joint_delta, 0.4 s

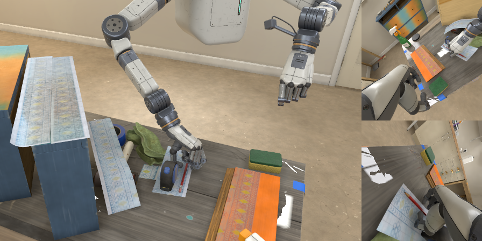R joints 23 61 -59 82 81 -15 -57, 443 -305 1, 32 -22 -92, 59 81 1, 11, tips 17 28 106, 18 65 108, 6 44 69, -10 41 61, -22 40 56. L joints 76 12 -76 72 72 -70 11, 504 -50 220, -17 10 -98, -66 72 19, 17, tips 17 -24 106, 17 -70 108, 6 -43 74, -10 -40 66, -21 -39 59. Torso joints 487. Camera 1105 -646 612, -78 37 -51, 41 91 4

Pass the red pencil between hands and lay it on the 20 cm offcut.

R500503501505494498508499t500500500i500500500m500500505r500500503l501500502 L500500500500500500500499t500500500i500500500m500500500r500500500l500500500
